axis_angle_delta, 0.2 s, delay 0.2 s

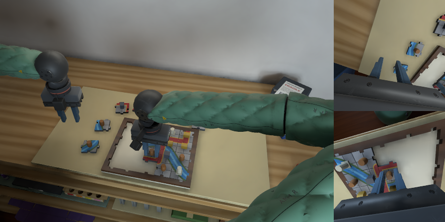R 559 -142 39, 0 0 -100, -6 100 0, 25. L 577 149 96, 0 -1 -100, 27 -96 1, 34. Camera 77 -316 733, 69 18 -70, 27 -96 2

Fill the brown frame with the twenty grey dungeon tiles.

right position: 0.0 0.0 0.8; rotation: 0.64 0.72 -0.26 0.1; gripper: 3.4
left position: 0.0 0.0 0.0
